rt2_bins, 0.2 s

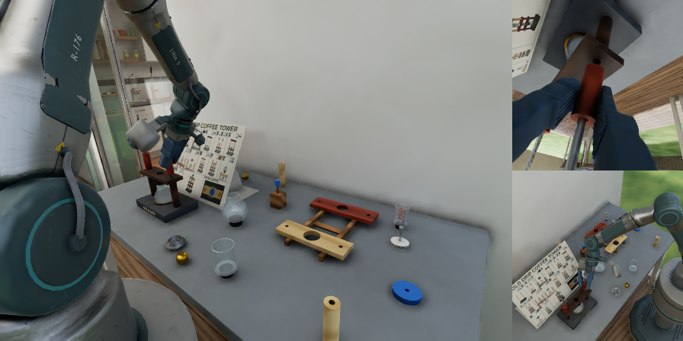R 485 345 188, -10 54 -83, -98 -18 0, 21. Base. Camera -23 -320 423, 79 51 -34, 52 -85 -7

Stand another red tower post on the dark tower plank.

0 127 128 121 128 128 128 214 128 128 128
